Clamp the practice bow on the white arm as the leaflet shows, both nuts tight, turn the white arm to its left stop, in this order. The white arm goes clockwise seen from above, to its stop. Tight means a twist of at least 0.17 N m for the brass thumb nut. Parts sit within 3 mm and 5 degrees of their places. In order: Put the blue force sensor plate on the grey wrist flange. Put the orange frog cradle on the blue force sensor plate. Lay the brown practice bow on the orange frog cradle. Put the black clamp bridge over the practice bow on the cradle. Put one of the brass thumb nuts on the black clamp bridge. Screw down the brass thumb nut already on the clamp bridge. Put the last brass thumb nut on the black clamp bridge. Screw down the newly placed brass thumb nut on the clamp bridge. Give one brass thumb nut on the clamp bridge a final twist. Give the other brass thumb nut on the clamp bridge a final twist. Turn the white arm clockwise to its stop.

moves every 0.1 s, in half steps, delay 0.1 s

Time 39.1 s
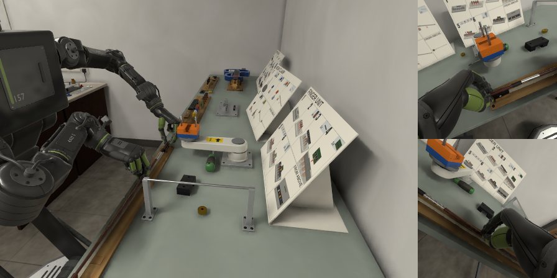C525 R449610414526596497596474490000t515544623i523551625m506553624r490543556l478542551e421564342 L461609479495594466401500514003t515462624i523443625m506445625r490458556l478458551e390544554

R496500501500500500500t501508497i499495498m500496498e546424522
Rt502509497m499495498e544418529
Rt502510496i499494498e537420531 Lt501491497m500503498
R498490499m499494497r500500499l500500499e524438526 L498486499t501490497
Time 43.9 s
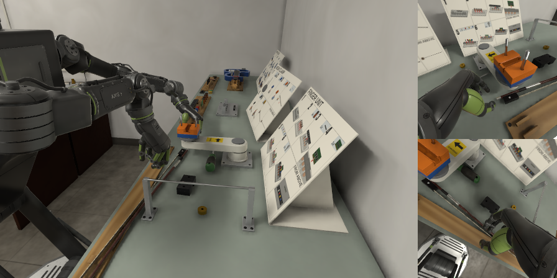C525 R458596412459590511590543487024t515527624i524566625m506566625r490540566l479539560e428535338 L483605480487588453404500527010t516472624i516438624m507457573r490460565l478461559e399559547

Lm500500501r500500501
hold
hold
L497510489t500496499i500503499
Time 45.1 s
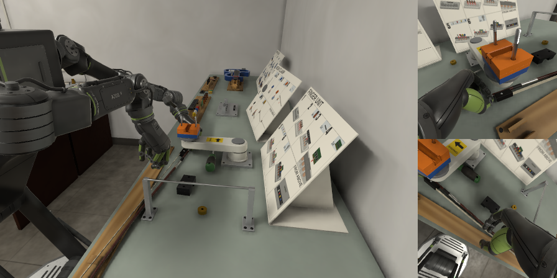C525 R458596412459591511590542487024t515527624i524566625m506566625r490540566l479539560e428535338 L482613474487587453404500527001t516465623i516440624m506457573r490460565l479461558e400565543

Lt498510502i498492502m500500501r500500501l500500501
Lt497509501i498493501
Li499493501r500500501
hold
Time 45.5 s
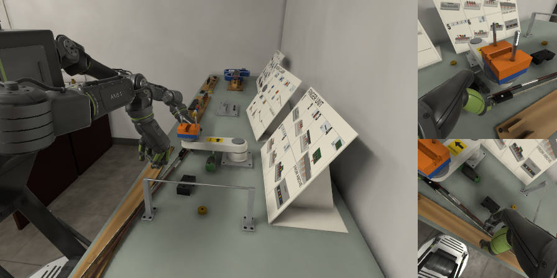C525 R458596412459591511590542487024t515527624i524566625m506566625r490540566l479539560e428535338 L482613474487587453404500527011t516472624i515436625m506457574r490460566l478461559e400565543

hold
L496502499t499497499i500503499
Lt500489497i501510497m500500498r500500498l501500499
Lt501482496i503517495m500500497r500500497l501500497
L496498501t501484495i503515495m500500497r500500497
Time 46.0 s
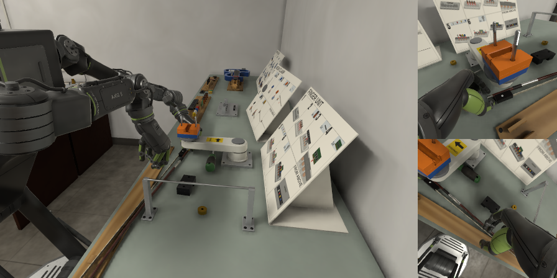C525 R458597412459590511590542487024t515527624i524566625m506566625r490540566l479539560e428535338 L482614474487587453404500527000t516464622i517445623m507457572r490460564l479461558e400565543

L494486500502500499500t500490497i501509497m500500497r500500497l501500497
L487478501504498495500t499495499i500504499m500500497r500500497
L469478506501494488500t499500500i499500500m500500497r500500497l500500498
L452480509497492480500t500499500i500501500m500500497r500500497l500500498
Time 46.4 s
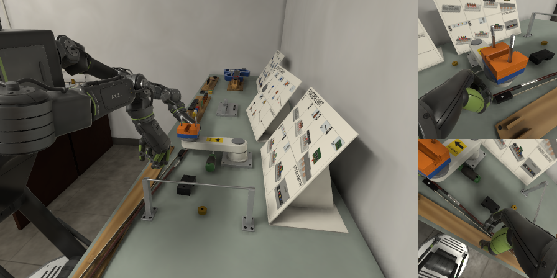C525 R458597412459590511590542487024t515527624i524566625m506566625r490540566l479539560e428535338 L479611475491589454403504525000t516459622i517448622m507456568r490460561l479461555e397562546

L450484508496494472500t499503503i499496503m500500506r500500505l500500505
L465486505495496474500i499496503
L484492499t500501502i500499502
L497498497499500496500t500496500i500503500
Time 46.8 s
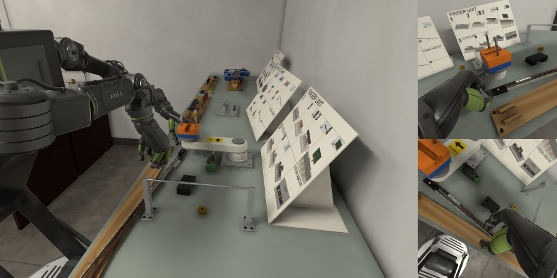C525 R457596412459591511590542487024t515527624i524566625m506566625r490540566l479539560e428535338 L472608476507587452404520521000t515462624i516444626m507457574r490460565l479461559e388556552

L501498496t500495500i501505500
Lt500496499i500504499
Lt501490496i502511496m500500497r500499498l500500498
Lt502484494i503516493r500500498
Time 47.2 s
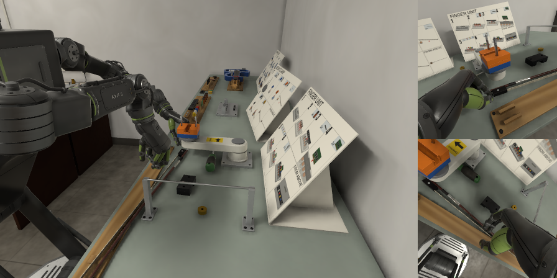C525 R458597412459590511590542487024t515527624i524566625m506566625r490540566l479539560e428535338 L473608476508587452404520521000t515459624i516448625m507456574r490460565l479461559e388556551

L502498499496502505500t501490496i502511496
L511500497490502514500t500505500i499495500m500500501r499500500
L518500497484504518500t500520501i498483501m500500502r500500502l500500501
L520502497481504522500t500521501i498479501m500500503r500500502
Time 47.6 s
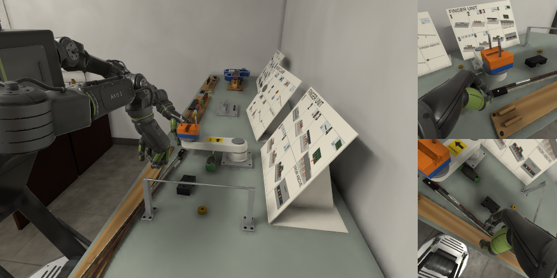C525 R458596412459591511590542487024t515527624i524566625m506566625r490540566l479539560e428535338 L475609476499584446403513522000t515464624i516443625m507456573r490460564l479461558e392555551

L521502498479504521500t500516500i499484500l500500501
L518502495479506523500l500500501
L512506487482506520500
L506514479485504515500
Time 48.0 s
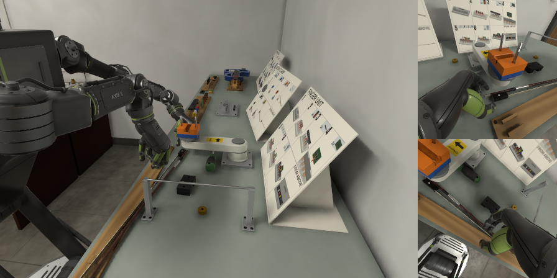C525 R458596412459591511590542487024t515527624i524566625m506566625r490540566l479539560e428535338 L479610474484574434403501526023t515479624i515427625m507456575r490460566l478461559e396562546

L500518477493502509500
L495516480
L495508488500500500500
L495502494
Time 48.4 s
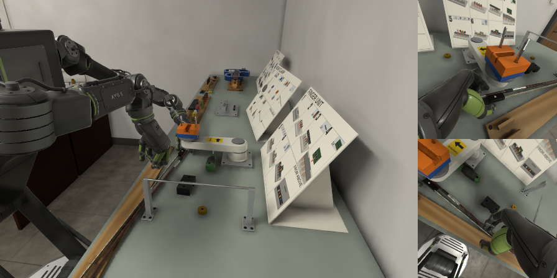C525 R458596412459590511590542487024t515527624i524566625m506566625r490540566l479539560e428535338 L479613470480571432404498527023t515480624i515427625m507456575r490460566l478461560e398566543

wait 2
Lt500498500i500502500
Lt500495499i500505499m500500499l501500499
Lt501490498i501510498m500500497r500499498l501500498
Lt501486497i501514497r500500497l501500497
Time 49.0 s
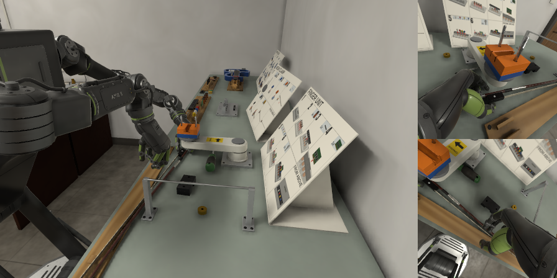C525 R458596412459590511590542487024t515527624i524566625m506566625r490540566l479539560e428535338 L479613470480571432404498527016t515475623i516432625m507456573r490460565l479461559e398566543

Lm500500497r500500497
Lt500493499i501506499m500500497r500500497l500500497
Lt500493499i501507499m500500497r500500497
Lt500492499i501508498m500500497r500500497l500500498
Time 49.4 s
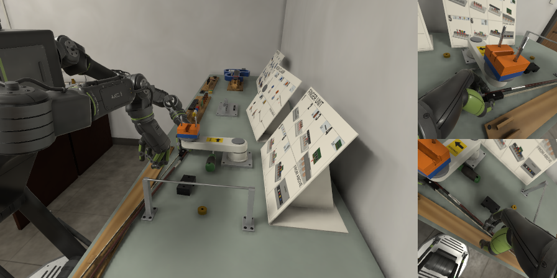C525 R458596412459591511590542487024t515527624i524566625m506566625r490540566l479539560e428535338 L478613470480571432404498527009t516470623i516436624m507456569r490460561l479460555e398566543

Lt500491498i501509498m500500497r500500497l500499498
Lt500490498m500500497l500499498
Lt500489497i501511497m500500497r500499498l500499498
Lm500500497l500499498
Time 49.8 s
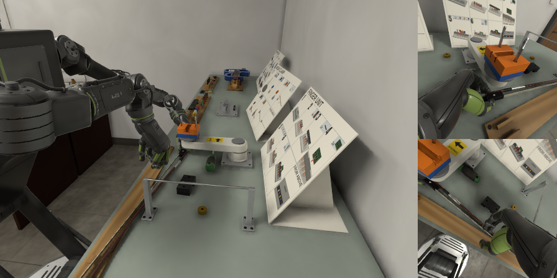C525 R458596412459591511590542487024t515527624i524566625m506566625r490540566l479539560e428535338 L479613470480571432404498527008t516470623i516437624m507456566r491460558l479459553e398566543

Lt500488497m500499498r499499498
L498500501
L497500510
L496500522i501510497m500499499r500498499
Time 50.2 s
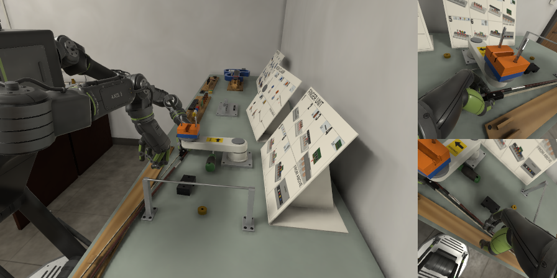C525 R458596412459591511590542487024t515527624i524566625m506566625r490540566l479539560e428535338 L479612471480571432404499527006t517468623i516438624m507455563r490459557l478459551e398566543

L496502534
L497500539
L495496532
L494490521t499489497i502511497
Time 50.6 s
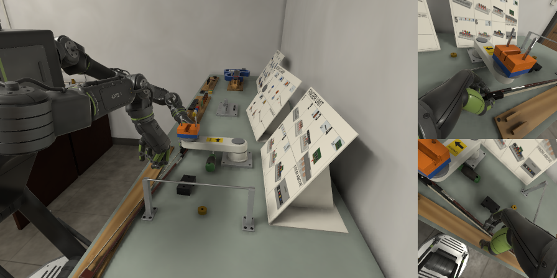C525 R458596412459590511590542487024t515527624i524566625m506566625r490540566l479539560e428535338 L478612478480571432404498527006t517468623i516438624m507455563r490457556l478459551e395564545

L494484513
L494486507t500491497
L496488499t500495499i501507498
Lt499500500i500503499
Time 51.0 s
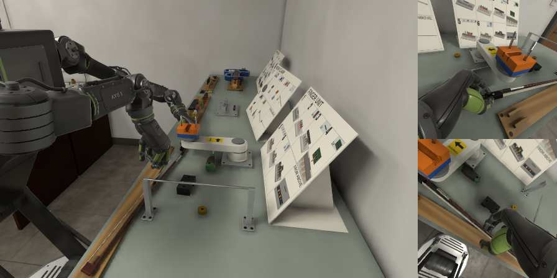C525 R458596412459590511590542487024t515527624i524566625m506566625r490540566l479539560e428535338 L478610480480571432404498527001t516464623i516441624m507455563r490457556l478459551e394562547

Lm500501501r500500501
Lt500499500m500501502l500500501
L499498502t500498500i500502500
L501502504r500500501
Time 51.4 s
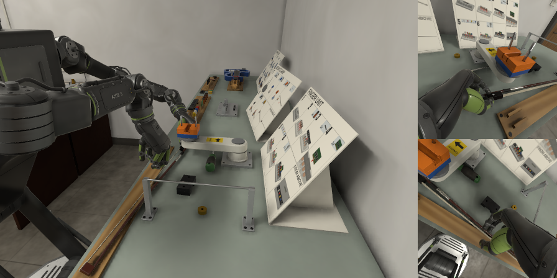C525 R458596412459590511590542487024t515527624i524566625m506566625r490540566l479539560e428535338 L478610480480571432404498527002t516465623i516441624m507456564r490457557l478459552e394562547

L500504506
L500504506t500497499i500504499
L498504506t500498499i500502499
Lt500499500i500501500
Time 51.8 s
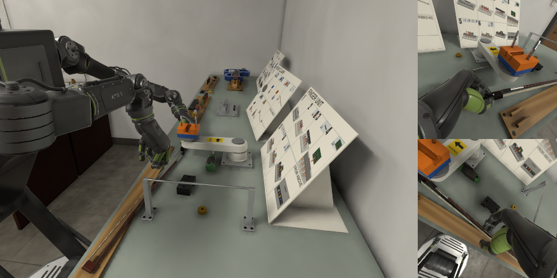C525 R458596412459591511590542487024t515527624i524566625m506566625r490540566l479539560e428535338 L478611482480571432404499527001t516465623i516442624m507456564r490457558l478459552e394563546

L498502499t500502500i500498500
Lt500504500i500496500
Lt499508500i499492500m500500501l500500501
Lt499511501i499486501m500502503r500502504l500500502
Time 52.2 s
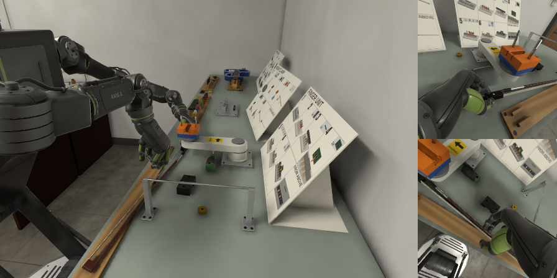C525 R458596412459591511590542487024t515527624i524566625m506566625r490540566l479539560e428535338 L478611482480571432404499527007t516469623i516439624m507456565r490457558l478459552e394563546

Li499485501m500502504r500501504l501502505
Lt500506501i500493501m499500506r500500504
Li500499500m499499506r500499503l500500503
Li500502500m500499505r500500502l500500502
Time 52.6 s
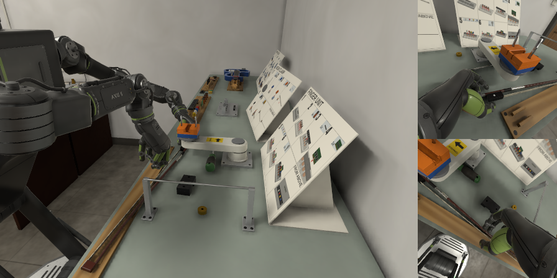C525 R458596412459590511590542487024t515527624i524566625m506566625r490540566l479539560e428535338 L478612482480571432404498527022t515478624i515426625m506457571r490458563l478460557e394563546

L498494499t500502500i500501500r500500502
L498486499t500501500l501501502
L499476498502500499500r500501501
L497470495512500495500r500501501
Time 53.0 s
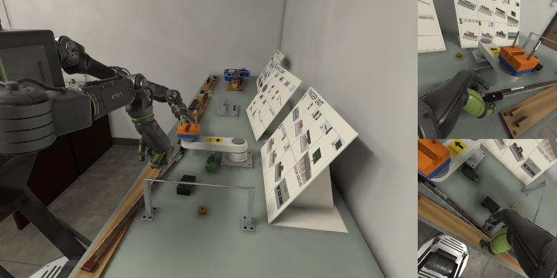C525 R458596412459590511590542487024t515527624i524566625m506566625r490540566l479539560e428535338 L478609482480571433404499527023t515479625i515427625m507456574r490459565l479461559e394562547

L496470493523500494500
L497478489529502492500r500501501
L498486487530502490500
L498490487532502490500
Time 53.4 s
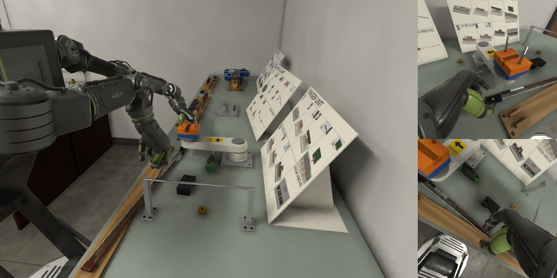C525 R458596412459591511590542487024t515527624i524566625m506566625r490540566l479539560e428535338 L478606481485584448404499527023t515479625i515427625m507456574r490460566l479461560e396555549

L497490489532502490500
L497490489532502490500
L495492488532500490500
L496492486532500490500
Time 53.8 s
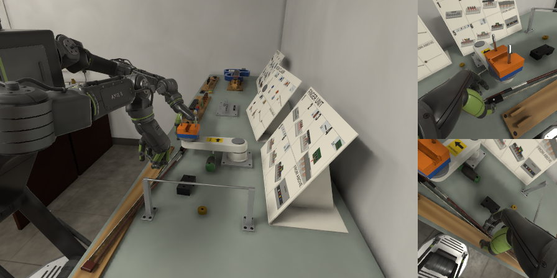C525 R458596412459590511590542487024t515527624i524566625m506566625r490540566l479539560e428535338 L478605480491595470404499527023t515479625i515427625m507456574r490460566l479461560e399554549

L498492487532502490500
L499492489527502491500
L498494493519500493500
L497496497509500496500
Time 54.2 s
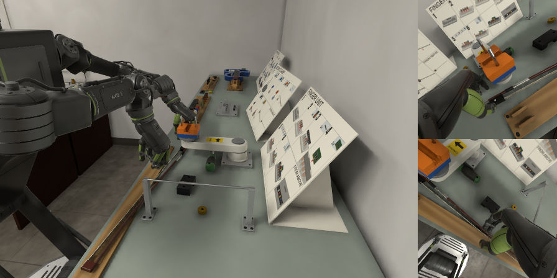C525 R458596412459590511590542487024t515527624i524566625m506566625r490540566l479539560e428535338 L478604479497599489404500527023t515479625i515427625m507456574r490460566l479461560e402557546

hold
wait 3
Li500499500
Lt500505501i499493501
Lt500516502i499482502
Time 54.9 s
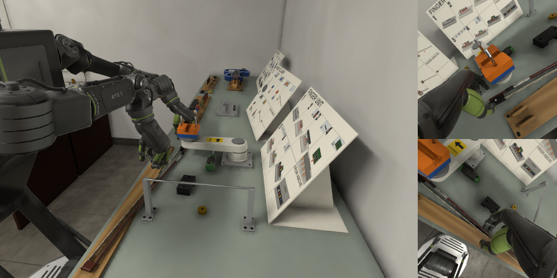C525 R458596412459590511590542487024t515527624i524566625m506566625r490540566l479539560e428535338 L478604479498599490404500527025t515480625i515425626m507456574r490460566l479461560e403557546

Lt500525500i500477500
Lt501525497i501478497
Lt500518497i501485497
hold
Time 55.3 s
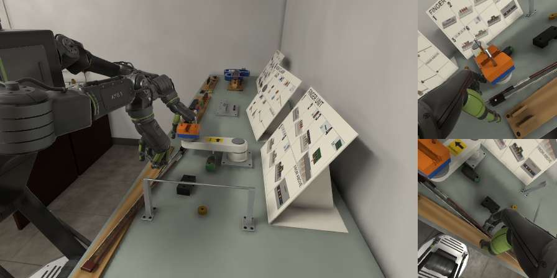C525 R458596412459590511590542487024t515527624i524566625m506566625r490540566l479539560e428535338 L478604479498599490404500527067t515508624i515397624m507456574r490460566l479461560e403557546

hold
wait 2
L498502499t500495501i500504501
L496508499t500484501i499517499
L496510499502500501500t500484500i499517498
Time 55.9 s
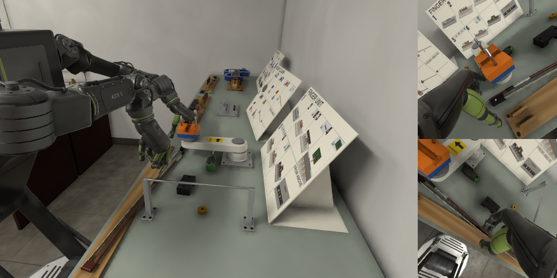C525 R458596412459590511590542487024t515527624i524566625m506566625r490540566l479539560e428535338 L478605479498599490404500527062t515506624i515402625m507456574r490460566l479461560e402557546

L498508499t500487495i500514491
L498508499t500489489i501513484
L498510501t501489484i502511487
L498510501t501490487i501509492
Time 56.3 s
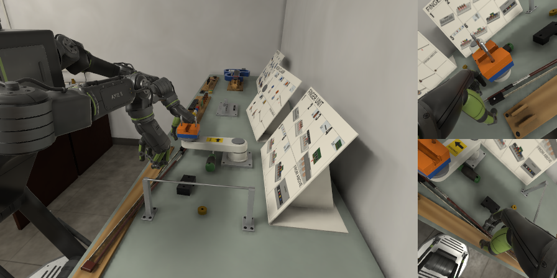C525 R458596412459590511590542487024t515527624i524566625m506566625r490540566l479539560e428535338 L478608479497600491404500527033t516487614i516423609m507456574r490460566l479461560e402558546

L498508501502500499500i500502498
L498508499i500503500
L498506499i500501500
Lt500497500i500504499m500500499r500500499l500500499
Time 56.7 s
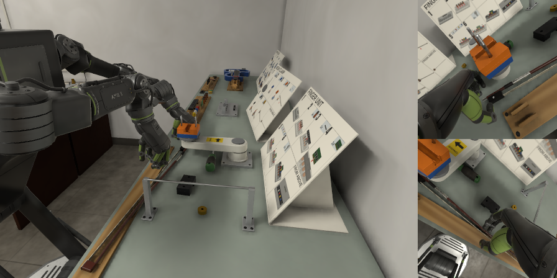C525 R458596412459590511590542487024t515527624i524566625m506566625r490540566l479539560e428535338 L478610480498600491404500527025t516481606i516427608m507456574r490460566l479461560e402559545

Lt500499500i500501499m499500500r499500500l500500499
Lt500497500i500504499m500500499r500500499
L496498499t501500500i500500501m500500501r500500501l500500501
L496500499t500498500i500502500m500500499r500500499l500500499
L498514499t501500500i499497501m500500501r500500501l500500501e502502499
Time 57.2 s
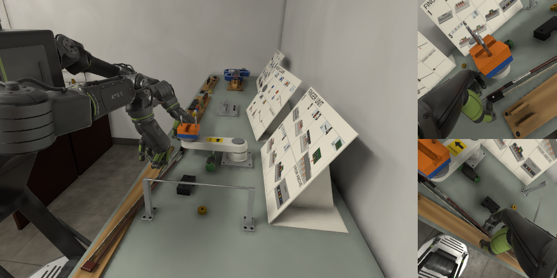C525 R458596412459590511590542487024t515527624i524566625m506566625r490540566l479539560e428535338 L478610480498600491404500527021t517479606i517430607m506456574r490460566l479461559e402559545

L499528498i500498500e504508495
L499530498
L497526497
L496514499
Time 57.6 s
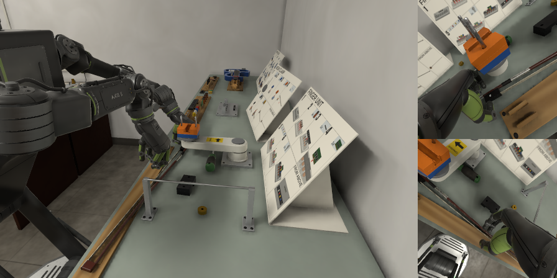C525 R458596412459590511590542487024t515527624i524566625m506566625r490540566l479539560e428535338 L479616480498600492404500527022t517479606i517428607m506456574r490460566l478461560e402561545

hold
hold
L499498498
hold
L499500498
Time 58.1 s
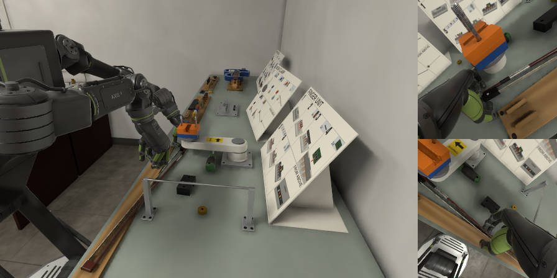C525 R458596412459591511590542487024t515527624i524566625m506566625r490540566l479539560e428535338 L478617480498600491404500527022t517479606i517428607m506456574r490460566l478461560e402561544

L498502499
L498502499
L498502499
L499504498
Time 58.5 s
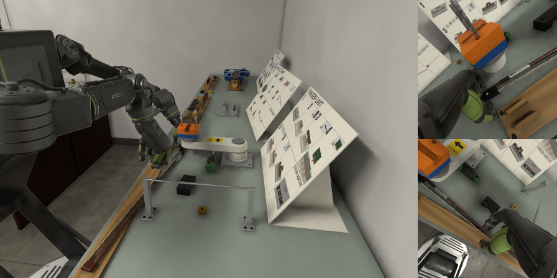C525 R458596412459590511590542487024t515527624i524566625m506566625r490540566l479539560e428535338 L479618480498600491404500527022t517479606i517428607m506456574r490460566l478461560e402562544

L498498499t499500500
hold
Li499499501
hold
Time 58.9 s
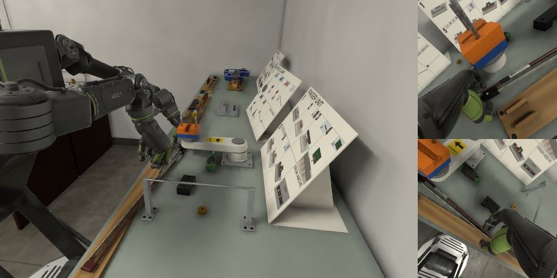C525 R458596412459590511590542487024t515527624i524566625m506566625r490540566l479539560e428535338 L479618480498600491404500527022t516479606i517428607m506456574r490460566l478461560e402562544

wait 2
L499498498t501498500i500502500
Lt501495500i501505500
hold
Li500505500
Lt500498500i500505500
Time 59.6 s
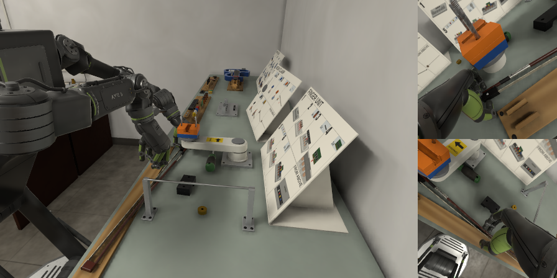C525 R458596412459590511590542487024t515527624i524566625m506566625r490540566l479539560e428535338 L479618480498600491404500527015t517475606i517433607m506456574r490460566l478461560e402562544

Lt500498500i500505500
Lt500499500i500500501
L496500499t500500499i500501499r500500499l500500499
Lt500497498i501503498m500500497r500500497l501500497
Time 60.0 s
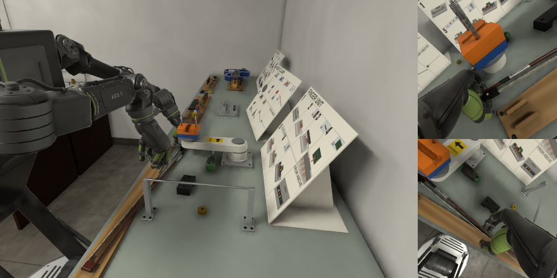C525 R458596412459591511590542487024t515527624i524566625m506566625r490540566l479539560e428535338 L479618480498600491404500527013t517474606i517435608m506456574r490460566l478461560e402562544

Lt500495498i501506497
Lt500496499i501505498m500500497r500500497l501499497
Lt500495499i501507498m500500497r500500497l501500497
Lm500500497r500500497l500500498
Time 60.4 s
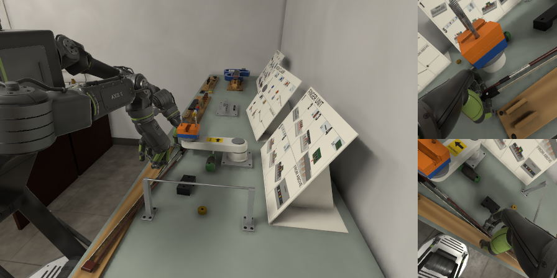C525 R458596412459590511590542487024t515527624i524566625m506566625r490540566l479539560e428535338 L478618480498600491404500527011t517472606i518436607m506456571r490460563l479460556e402562544

Lm500500497r500500497l500500498
Lm500500497r500500497l500500498
hold
Lm500500497r500499498l500499498
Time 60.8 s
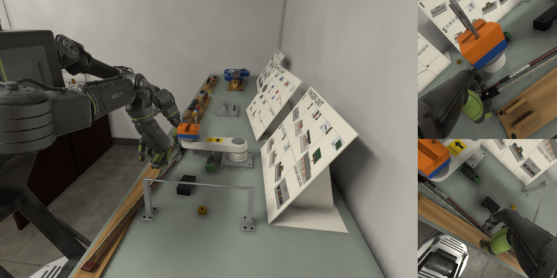C525 R458596412459591511590542487024t515527624i524566625m506566625r490540566l479539560e428535338 L478618480498600491404500527011t517471606i518436607m506456567r490460559l479460554e402562544

hold
R498498499 L499494498
R498498501 L499488498502500499500m500499498r499499499l500499499
R498498506 L496482499
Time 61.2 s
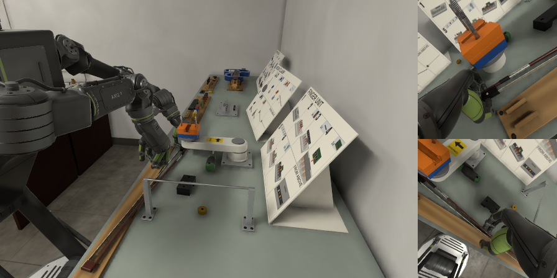C525 R458596412459590511590542487024t515527624i524566625m506566625r490540566l479539560e429535338 L478618480498600492404500527011t517471606i518436607m506456564r490459558l479459552e402562544

R498496508501500498500 L494480498503498497500
R498496508 L485478500503496490500r500499499l500499499
R498498506 L471474500501496482500
R498498508502502499500 L464474502499496475500
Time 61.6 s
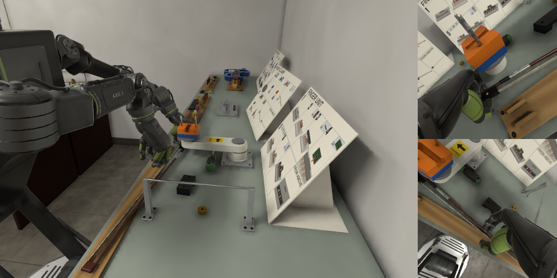C525 R458596414459591511590542487024t515527624i524566625m506566625r490540566l479539560e429535340 L477614480503600494403505525011t517471606i518436607m506455563r490458556l478458551e398559547

R498496508 L466476501498496470500
R500496508501500498500 L473480499496496470500
R500498508501500498500 L480484498494498469500
R500498508 L484488499496500470500
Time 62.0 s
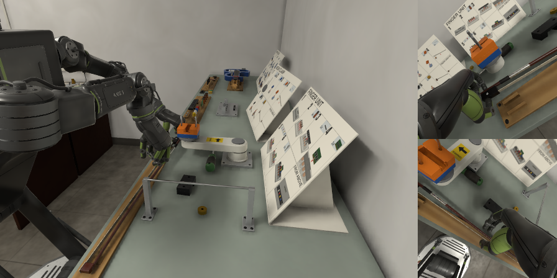C525 R458596416460591512590541487024t515527624i524566625m506566625r490540566l479539560e430535341 L471609480525596492406526522011t517471606i518436607m506455563r490458556l478458551e390556551

R500498508501500498500 L486490498497502468500
R498498508 L486490498497502468500
R498498508501500498500 L486490498496500470500e461518499
R498496508 L488490499496500470500e460524495
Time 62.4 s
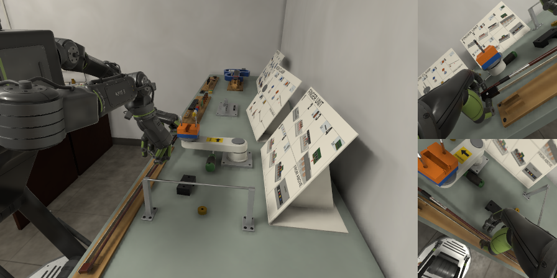C525 R458596418461591512591540487024t515527624i524566625m506566625r490540566l479539560e430536343 L470607480547588488415548521011t517471606i518436607m506455563r490458556l478458551e381558552

R500496508502502499500 L488490499497500468500e451534488
R500498508 L487492501497500468500e445540482
R498498506501500498500 L487492501497500468500
R496498505 L490492499496500470500
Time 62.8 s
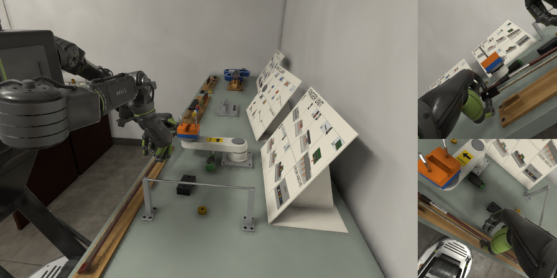C525 R459596420462592514591540487024t515527624i524566625m506566625r490540566l479539560e431536344 L468605480566574485429568519011t517471606i518436607m506455563r490458556l478458551e369566548

R497496503 L490492499497500474500
R499498502 L492494498499500483500
hold
hold
